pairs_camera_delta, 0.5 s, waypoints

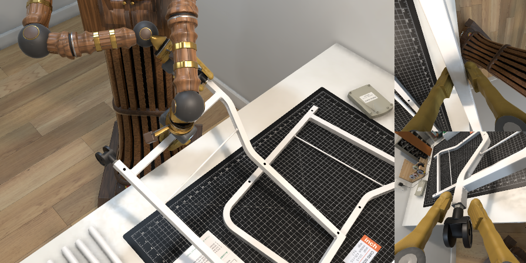R 19 -147 1279, 78 59 22, -63 72 30, 28. L -74 25 1178, -26 39 88, -72 -69 9, 16. Camera 1878, 1 -65 -76

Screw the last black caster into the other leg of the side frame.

R: position x=-2 y=-4 z=+5 rotation rx=+5.9 ry=+3.2 rz=+0.5 | L: position x=+0 y=-2 z=+0 rotation rx=+0.8 ry=+0.6 rz=+0.0 grip=-16
